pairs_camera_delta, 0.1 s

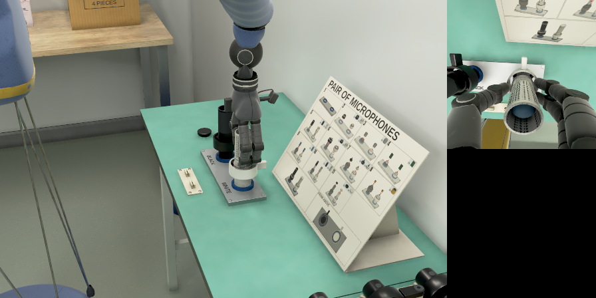R 50 10 1375, -1 88 48, 28 47 -84, 46, tips 0 -35 177, 15 33 178, -15 34 178. Base. Camera 1576, 0 -88 -48

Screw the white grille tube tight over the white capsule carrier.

position x=-1 y=+1 z=-1 rotation rx=+0.0 ry=-1.4 rz=-0.7 grip=+1 thumb thumb_x=+0 thumb_y=+0 thumb_z=+0 index index_x=+0 index_y=+0 index_z=+0 middle middle_x=+0 middle_y=+0 middle_z=+0 | base forward=+0 left=+0 turn_left=+0.0
